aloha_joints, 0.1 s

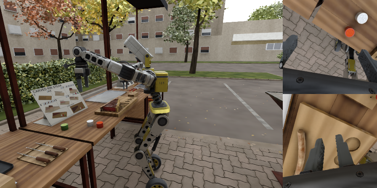R joints 34 107 -39 133 -82 78 104, 269 -379 135, 0 -1 -100, -95 -32 0, 22. L joints 120 58 -97 71 -81 113 -166, 464 419 322, 0 0 -100, 0 -100 0, 110. Torso joints 396. Base. Camera 152 1340 518, -4 -97 -26, -100 4 -1
[2.095, 1.007, -1.687, 1.234, -1.411, 1.971, -2.897, 1.00, 0.597, 1.874, -0.679, 2.325, -1.431, 1.364, 1.809, 0.20, 0.396, 0.000, 0.000, 0.000]

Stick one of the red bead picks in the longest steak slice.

[2.095, 1.006, -1.687, 1.233, -1.411, 1.972, -2.897, 1.00, 0.668, 2.052, -0.837, 2.339, -1.368, 1.249, 1.354, 0.20, 0.396, 0.000, 0.000, 0.000]
